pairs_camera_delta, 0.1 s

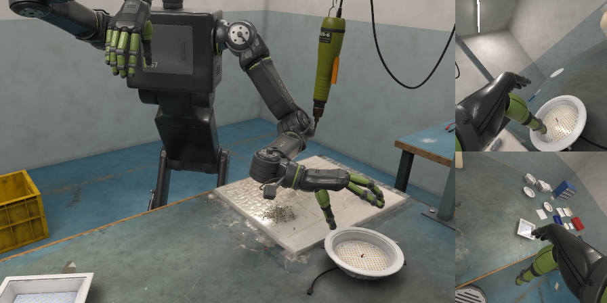R -196 -190 858, -2 91 41, -17 41 -90, 96, tips 15 -12 123, 21 106 124, 4 106 125, -13 107 122, -28 104 102. L 279 137 848, 63 77 12, -72 51 48, 96, tips 15 12 123, 21 -105 125, 4 -106 125, -13 -107 122, -28 -104 102. Camera 591, 2 -91 -41

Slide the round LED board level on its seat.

R: position x=+0 y=+0 z=+0 rotation rx=-0.1 ry=+0.0 rz=+0.0 | L: position x=-32 y=-16 z=+2 rotation rx=+0.0 ry=+2.1 rz=+0.2 thumb thumb_x=+0 thumb_y=+0 thumb_z=+0 index index_x=+0 index_y=-1 index_z=+0 middle middle_x=+0 middle_y=+0 middle_z=+0 ring ring_x=+0 ring_y=+0 ring_z=+0 little little_x=+0 little_y=+0 little_z=+0
